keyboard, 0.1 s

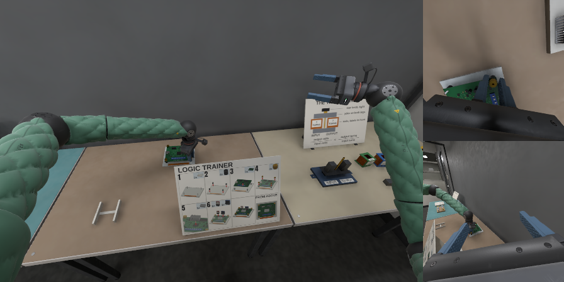R 395 290 630, -87 7 49, 47 -23 85, 110. L -118 727 655, 0 100 0, -39 0 -92, 22. Base. Camera 767, 0 68 74, 100 0 0

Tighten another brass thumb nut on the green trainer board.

L> q11
